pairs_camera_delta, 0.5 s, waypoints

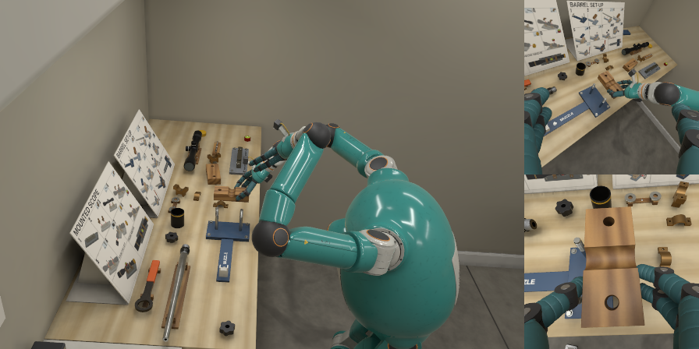R -83 67 1943, -66 65 37, 0 -49 87, 50, tips 0 -34 145, 12 33 146, -12 33 146. L 29 -68 1567, -48 14 86, 66 -58 47, 126, tips 0 75 145, 12 -74 147, -12 -74 147. Base. Camera 1186, 7 -86 -50

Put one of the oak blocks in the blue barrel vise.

R: position x=-5 y=+33 z=-41 rotation rx=+0.9 ry=+0.2 rz=+0.4 grip=-15 thumb thumb_x=+0 thumb_y=+25 thumb_z=-7 index index_x=+0 index_y=-20 index_z=-6 middle middle_x=+0 middle_y=-20 middle_z=-4 | L: position x=+0 y=+0 z=+0 | base forward=+0 left=+0 turn_left=+0.0
